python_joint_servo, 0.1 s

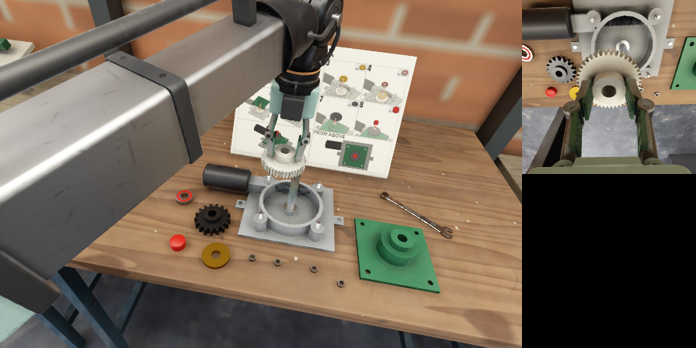R joints -4 98 126 126 0 -98 -27, 752 52 183, -1 1 -100, 52 -86 -1, 38. Torso joints 682. Base. Camera 384 -172 512, 59 44 -68, 64 -76 6
arm.servo_j([-0.072, 1.709, 0.126, 0.126, 0.008, -1.715, -0.470])
arm.gripper.move(0.038)
torso.move(0.682)
base.move(0.000, 0.000, 0.000)

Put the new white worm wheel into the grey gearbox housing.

arm.servo_j([-0.042, 1.695, 0.135, 0.135, 0.003, -1.697, -0.501])
arm.gripper.move(0.029)
